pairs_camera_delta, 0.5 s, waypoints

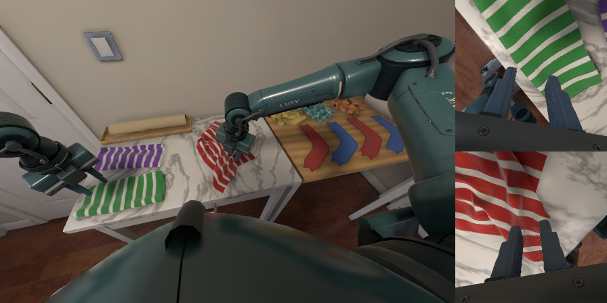R 22 13 533, -1 54 84, 86 43 -27, 20. L -372 94 423, -1 59 81, 55 -67 50, 34. Base. Head -11 49. Camera 1354, 0 -66 -75

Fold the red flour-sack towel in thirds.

R: position x=+16 y=-31 z=+4 rotation rx=+0.3 ry=+0.4 rz=+3.2 | L: position x=+0 y=+0 z=+0 | base forward=+0 left=+0 turn_left=+0.0
